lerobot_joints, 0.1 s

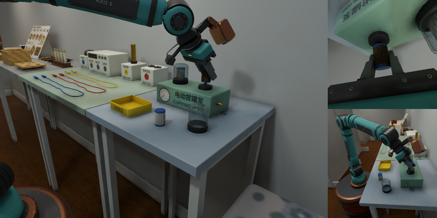R joints 46 4 98 18 44 -30, 623 -513 122, 55 -26 -79, 42 91 0, 31. Camera -52 -805 275, 76 54 -36, 58 -81 1
{"j1.pos": 46.1, "j2.pos": 3.7, "j3.pos": 98.0, "j4.pos": 18.5, "j5.pos": 44.1, "j6.pos": -30.3, "grip.pos": 28}

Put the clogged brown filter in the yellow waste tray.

{"j1.pos": 45.9, "j2.pos": 2.4, "j3.pos": 95.9, "j4.pos": 16.8, "j5.pos": 46.8, "j6.pos": -27.6, "grip.pos": 24}
